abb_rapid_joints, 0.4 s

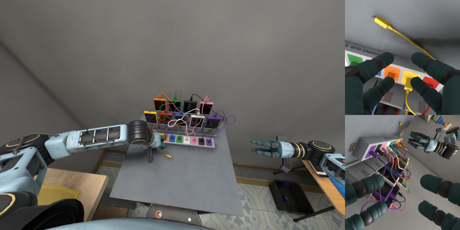R joints 11 72 -33 79 156 -82 -149, 409 -312 149, 9 97 -21, -58 22 78, 37, tips 19 -27 111, 19 27 111, -19 27 111, -19 -27 111. L joints 50 53 -75 130 46 -77 -4, 398 118 83, 30 -16 -94, -17 96 -22, 21, tips 19 18 131, 19 -19 131, -19 -19 131, -19 19 131. Torso joints 745. Base. Camera 130 9 624, 66 8 -75, 13 -99 0
T_ROB_R: MoveAbsJ [11.3,72.3,-33.0,79.0,156.2,-81.6,-149.2], vmax, fine, tool0;
T_ROB_R: g_MoveTo 37.2;
T_ROB_R: Set_thumb [18.6,-26.8,111.3];
T_ROB_R: Set_index [18.6,26.6,110.9];
T_ROB_R: Set_middle [-18.6,26.8,111.1];
T_ROB_R: Set_ring [-18.6,-26.8,111.1];
T_ROB_L: MoveAbsJ [49.7,52.8,-74.6,129.6,46.4,-77.3,-3.5], vmax, fine, tool0;
T_ROB_L: g_MoveTo 20.8;
T_ROB_L: Set_thumb [19.0,18.5,131.1];
T_ROB_L: Set_index [18.6,-18.6,131.1];
T_ROB_L: Set_middle [-18.6,-18.6,131.1];
T_ROB_L: Set_ring [-18.6,19.0,131.1];
Set_torso [745.2];
Set_base [0.0,0.0,0.0];

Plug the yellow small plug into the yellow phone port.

T_ROB_R: MoveAbsJ [11.3,72.3,-33.0,79.0,156.1,-81.6,-149.2], vmax, fine, tool0;
T_ROB_R: g_MoveTo 37.0;
T_ROB_R: Set_thumb [18.6,-26.7,110.9];
T_ROB_R: Set_index [18.6,27.1,111.0];
T_ROB_R: Set_middle [-18.6,27.3,111.1];
T_ROB_R: Set_ring [-18.6,-27.2,111.2];
T_ROB_L: MoveAbsJ [40.1,60.2,-67.0,126.3,66.0,-54.0,6.7], vmax, fine, tool0;
T_ROB_L: g_MoveTo 20.9;
T_ROB_L: Set_middle [-18.6,-18.2,131.0];
T_ROB_L: Set_ring [-18.6,19.1,131.4];
